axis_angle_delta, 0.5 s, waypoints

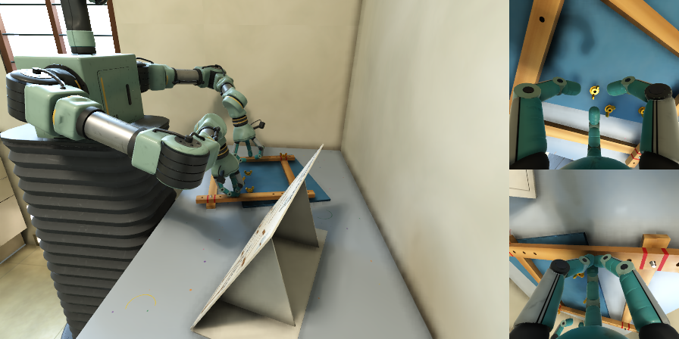R 436 33 44, 27 17 -95, -88 44 -17, 0, tips 0 -7 146, 3 3 145, -7 1 146. L 461 274 70, 26 2 -96, 89 -39 24, 42, tips 0 29 132, 26 -15 133, -25 -14 132. Base. Camera 583 -795 500, -9 91 -41, 99 11 1

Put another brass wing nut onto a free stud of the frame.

right position: -0.1 0.0 -0.3; rotation: -0.71 0.66 -0.24 0.4; gripper: 3.2; thumb: 0.0 2.3 -1.6; index: -2.7 -1.6 -2.4; middle: 3.1 -1.5 -2.6
left position: -2.1 -2.2 -0.1; rotation: -0.19 -0.38 0.90 6.1; gripper: 4.2; thumb: 0.0 0.0 -0.1; index: 0.0 0.0 0.0; middle: 0.0 0.0 0.0
base: 0.0 0.0 0.0
